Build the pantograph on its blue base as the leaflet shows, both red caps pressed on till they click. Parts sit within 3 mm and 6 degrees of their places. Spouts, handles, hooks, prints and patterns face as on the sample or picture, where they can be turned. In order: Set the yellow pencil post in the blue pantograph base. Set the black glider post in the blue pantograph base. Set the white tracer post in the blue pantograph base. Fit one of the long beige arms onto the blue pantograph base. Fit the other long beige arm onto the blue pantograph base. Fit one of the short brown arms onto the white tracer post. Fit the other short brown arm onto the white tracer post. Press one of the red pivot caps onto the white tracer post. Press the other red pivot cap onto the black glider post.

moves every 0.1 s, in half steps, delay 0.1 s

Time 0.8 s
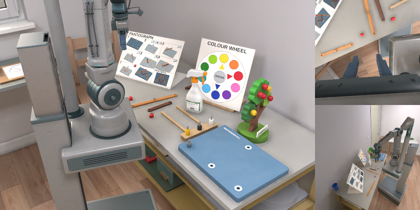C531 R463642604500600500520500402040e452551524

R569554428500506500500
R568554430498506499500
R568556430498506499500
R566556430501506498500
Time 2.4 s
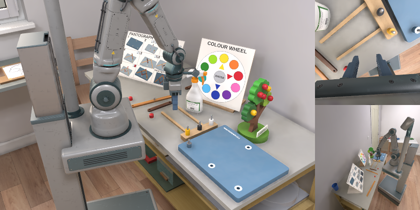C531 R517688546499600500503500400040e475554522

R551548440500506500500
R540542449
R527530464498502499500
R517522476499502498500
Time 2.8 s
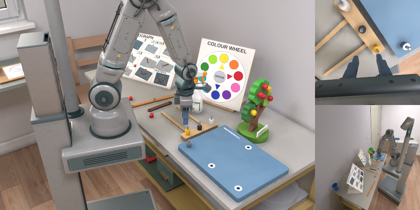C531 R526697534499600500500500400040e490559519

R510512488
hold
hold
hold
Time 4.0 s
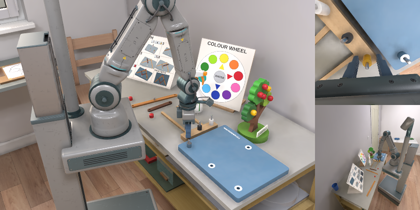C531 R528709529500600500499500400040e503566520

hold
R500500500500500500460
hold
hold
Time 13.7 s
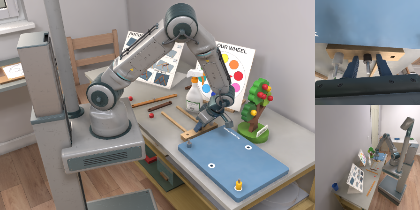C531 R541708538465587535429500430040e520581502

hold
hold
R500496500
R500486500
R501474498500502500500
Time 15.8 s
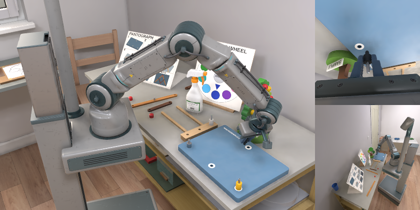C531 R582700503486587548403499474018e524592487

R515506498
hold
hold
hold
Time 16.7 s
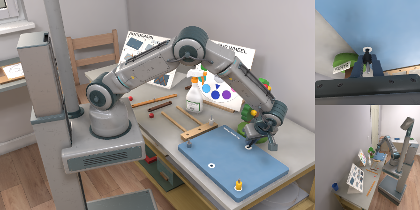C531 R586702503487587548403500475018e527595487

R498502508
R498504506
R499508504
R499512502
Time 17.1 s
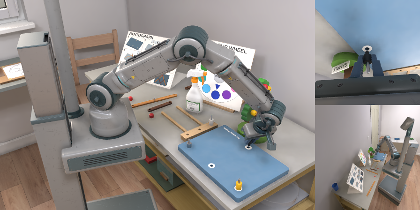C531 R585703505487587548403500475018e527595488

R500512500
R501510498
R501510498
R500512500
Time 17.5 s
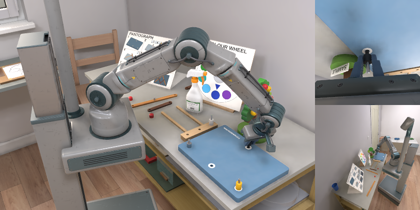C531 R585705505487587548403500475018e528596488

R500512500
R500512500
R500510500e500506492
R499508502
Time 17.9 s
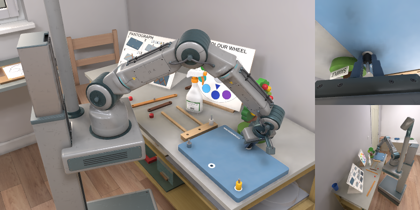C531 R585707505487587548403499475018e528597487

R500504500
hold
hold
R500502500500500500522
hold
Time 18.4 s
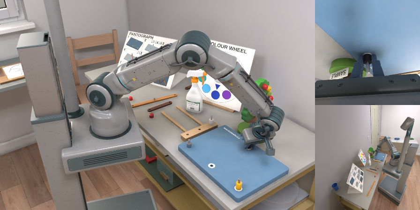C531 R585708505487587548403500475018e529598486

hold
hold
R498490499
R498474499
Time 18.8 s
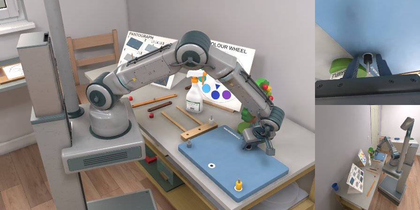C531 R585708505487587548403500475040e529598486

R498456499
R496448499
R481448494498498499500
R456456487494496498500
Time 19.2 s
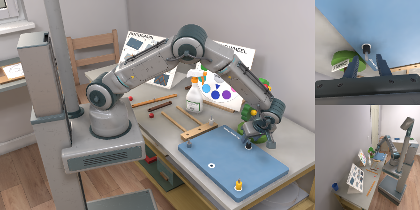C531 R585700505487587548403500475040e526594487

R429462492488492497500
R413468506483486495500
R411474528477482493500
R417482549475478493500
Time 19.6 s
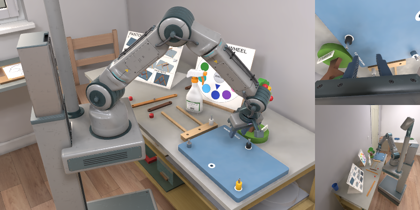C531 R570692505487591539405500468040e516580491

R431490565476476491500
R443494573476474489500
R456498579476474489500
R470504583476474489500
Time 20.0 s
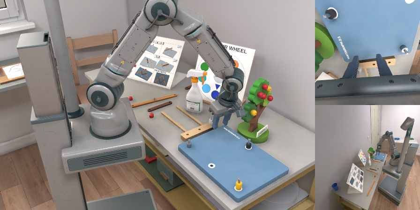C531 R557690518489597521412500453040e505568504

R485512587477474487500
R497516589481476486500
R505518583485478487500
R508518571490482491500
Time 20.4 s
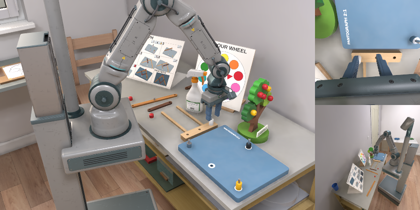C531 R554693535496600504422500438040e502565519

R507514556493486494500
R503510538497490497500
R500506521498494499500
hold
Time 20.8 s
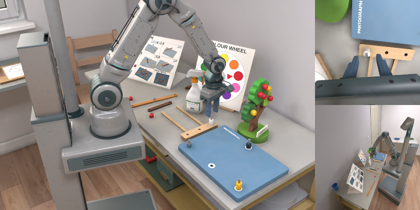C531 R555695546500600500428500431040e503567528

hold
hold
hold
R500518500
R500538500e527518500
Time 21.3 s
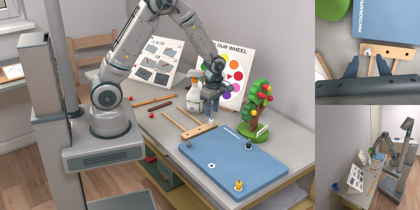C531 R555696546500600500428500430040e503568528

R500554500
R501554498
R500544500
R500530500
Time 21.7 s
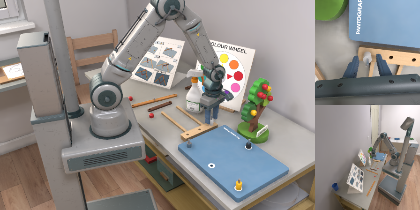C531 R555706546500600499428499430040e510572529

R500514500
hold
hold
R500500500500500500460
hold
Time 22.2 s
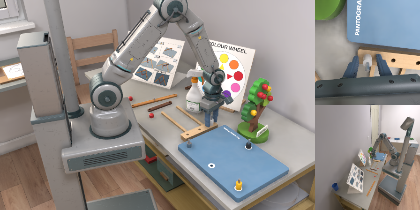C531 R555709546500600499428499430040e512575530

hold
hold
R500496500
R500486500
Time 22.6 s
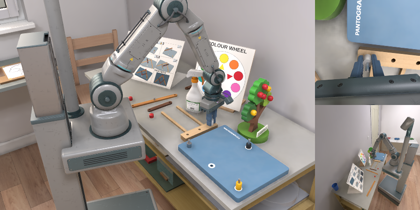C531 R555709546500600499428499430018e512575530

R499472498
R495466488500496500500
R491466472500492500500
R487470444500486500500
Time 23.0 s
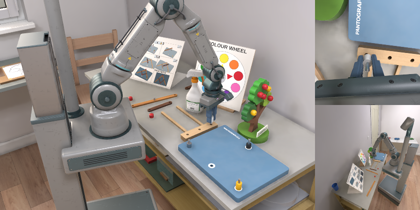C531 R554704545500600499429499429018e509572529

R484474418500480500500
R484482399500476500500
R484492391500476500500
R487498388500476500500
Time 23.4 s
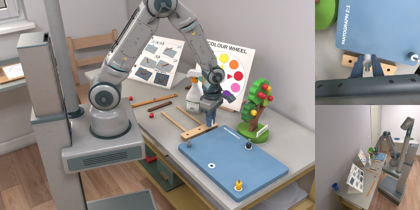C531 R551699528500600500440500420018e504567519

R487502388500476500500
R487504388499474502500
R487506388499474502500
R488506390498476499500
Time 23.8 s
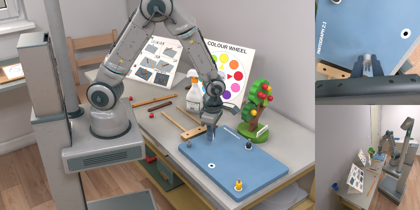C531 R549699505499600500455500411018e502566505

R489508397498480499500
R490510414500482500500e492510441
R493510431500484500500e494510448
R495508453500490500500
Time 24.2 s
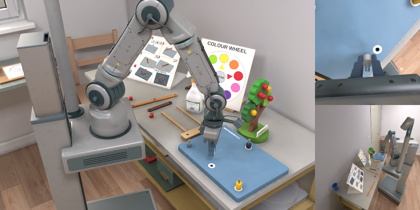C531 R546701485499600500469500405018e500568493

R498506472498494499500
R498504487
R500500494500498500500
hold
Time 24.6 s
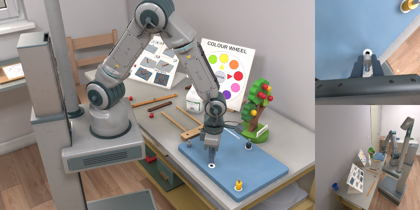C531 R546702480500600500473499404018e500569488

hold
hold
hold
R500502500
R499506502498500499500
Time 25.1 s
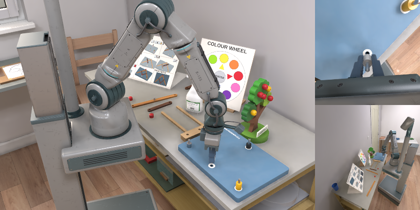C531 R546702480500600500473500404018e500569488

R499506502
R499506502
R500508500
R500510500
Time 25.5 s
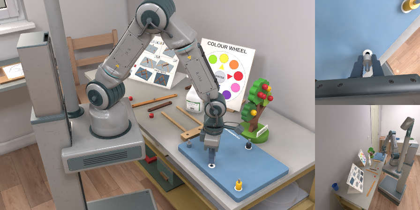C531 R546704480500600499473499404018e501569488

R500512500
R500512500
R500512500
R500510500
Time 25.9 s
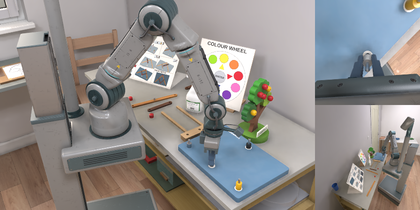C531 R546706480500600499473499404018e503570488

R500510500
R500512500
R500512500
R500510500
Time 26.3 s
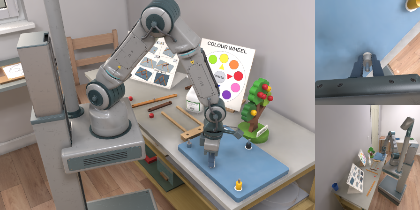C531 R546708480500600499473499404018e504572487

R500506500
hold
hold
R500500500
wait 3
R500500500500500500522
hold
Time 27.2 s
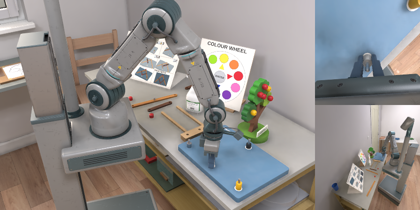C531 R546709480500600499473499404018e505572487

hold
hold
R500494500
R500478500
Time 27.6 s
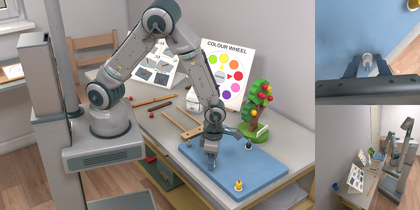C531 R546709480500600499473499404040e505572487

R500458500
R498444499
R495444509500498500500
R487458530500490500500
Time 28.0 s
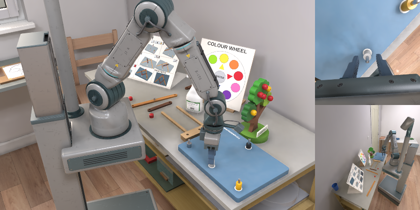C531 R546700480500600499473499404040e500568489

R477474556500482500500
R468482580500476500500
R464484596500470500500
R462486601502468501500
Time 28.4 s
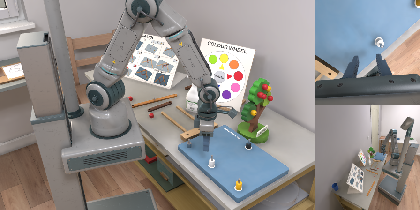C531 R541695492500600499486499401040e493563495

R462490601501466502500
R464494602499466502500
R464498602500466500500
R462500601502466501500
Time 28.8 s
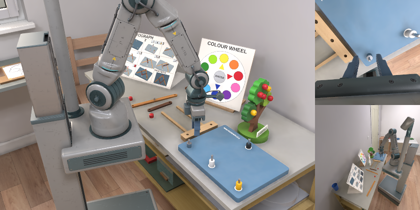C531 R533693513500600499510499401040e488559504

R459500598502466501500
R458502600500466500500
R456502600500466500500
R455504597502466501500e501500532
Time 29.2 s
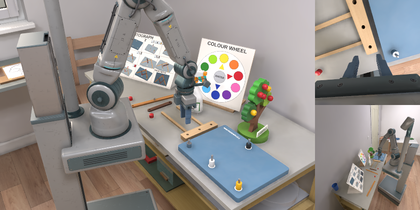C531 R525693534500600499534499406040e486557513

R452504594502466501500e503502532
R450504594502466501500e506504537
R447504595499466502500e504504543
R444506592499466502500e505506545
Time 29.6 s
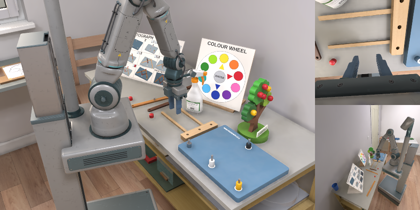C531 R515694553500600499555499417040e486557521

R442506591500466500500e505508545
R442504591502466501500e505508547
R441504589502466501500e504510549
R437506586502466501500
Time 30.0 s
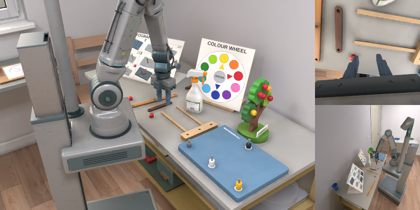C531 R503695572500600499574499433040e487559530

R435506587500466500500
R435506585500466500500
R435506585500468500500
R434506583502468501500
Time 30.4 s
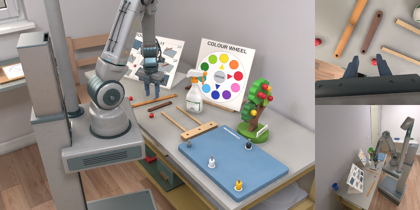C531 R490696589501600499588499452040e487562542

R432508584501466502500
R430508584499466502500
R430508582500466500500
R430508582502466501500
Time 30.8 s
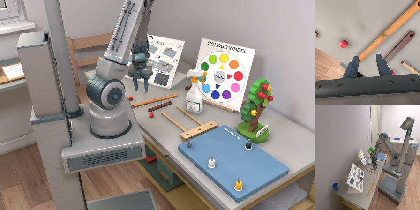C531 R476697606500600499597500474040e487567555

R430508582502466501500e497538562
R428508581500466500500e496542563
R428510581500466500500
R428510581502466501500
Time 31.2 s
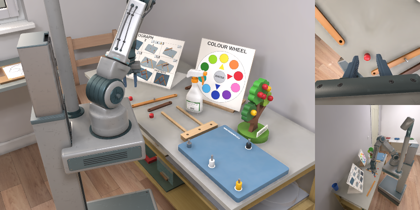C531 R461699623500600499600499498040e486574568

R429512579502466501500
R429510579500468500500
R429512579500468500500
R431512578502468501500
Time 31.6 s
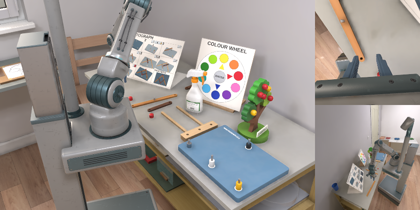C531 R447702639501600499598500522040e481584581

R436510569502470501500
R445508559502474501500
R459508546502480501500
R472506531500488500500
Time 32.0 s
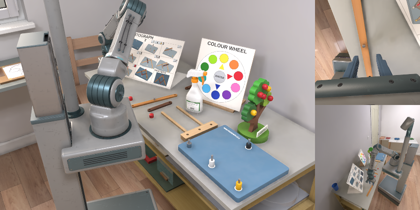C531 R434704653500600499591500541040e475595592

R485504516500494500500
R492502506
hold
hold
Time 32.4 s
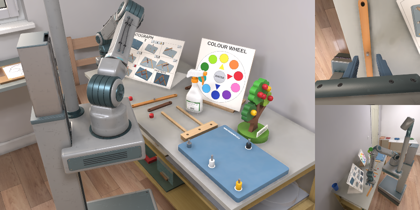C531 R431705656501600499589500545040e472599595

hold
R502514501
R502528499
R501540498e502524513
R501540498e502524513
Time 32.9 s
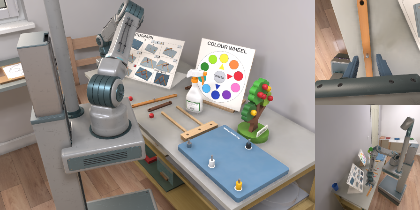C531 R432708656500600499589500545040e472600596

R500534500e501520511
R500524500e498514508
Re499506504
R500502500
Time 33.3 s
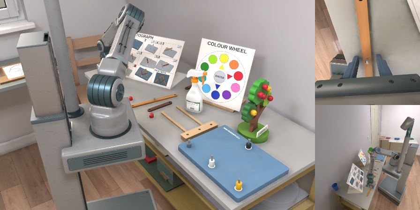C531 R432715656500600499589500545040e472604598

hold
R500500500500498500460
hold
hold
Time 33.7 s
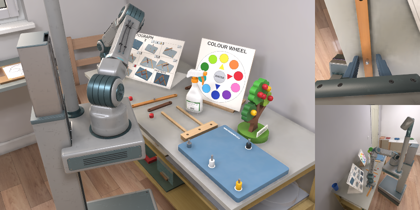C531 R431715656500600499589500545023e472604598

hold
R501498498
R507488492
R517478484
R538470463500502500500
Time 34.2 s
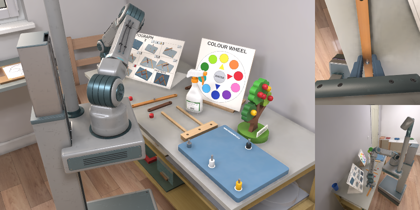C531 R432714655501600499589500546019e473603598

R557468440500506500500
R571466423500510500500
R573466413500514500500
R572468411498518499500e540436426
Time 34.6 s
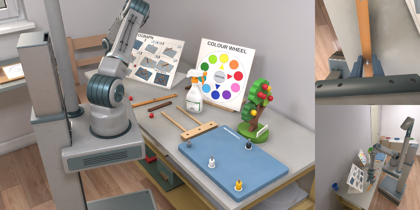C531 R442708645500600500591500542019e480593589

R571468408498520499500e535440425
R571470408498520499500
R571470408498520499500
R571470408498520499500
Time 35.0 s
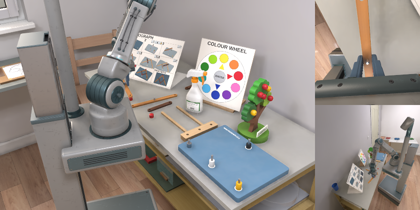C531 R457701627501600500595500530019e487579573

R571470408500518500500
R571470408500518500500
R571470408498518499500
R571470408498518499500
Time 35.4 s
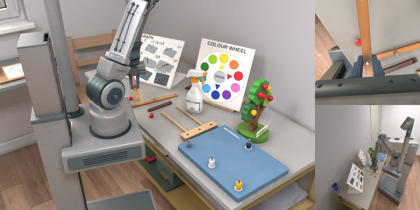C531 R471695608500600500599500517019e489568555

R571472408498518499500
R571472408500520500500e487468409
R571474408500522500500
R571476408500526500500
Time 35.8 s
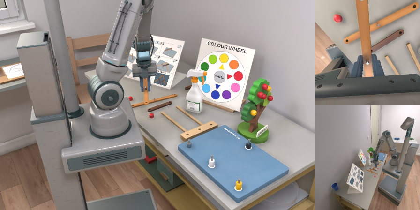C531 R486689589500600499600500503019e487560536

R569478408498528499500
R566482409498530499500
R564484408500532500500
R559488411500536500500
